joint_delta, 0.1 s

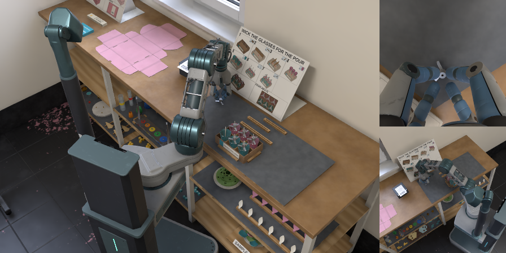R joints 36 -45 39 82 1 59 -64, 644 -28 55, 0 -1 -100, 30 95 -1, 21, tips 0 -20 157, 20 0 157, 0 20 158, -20 0 158. Torso joints 540. Base. Camera -783 -666 1385, 62 35 -70, 46 -89 -4

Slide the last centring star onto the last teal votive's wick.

R501499516507499477501501t500501500i499500500m500500500r500500500 B500500500
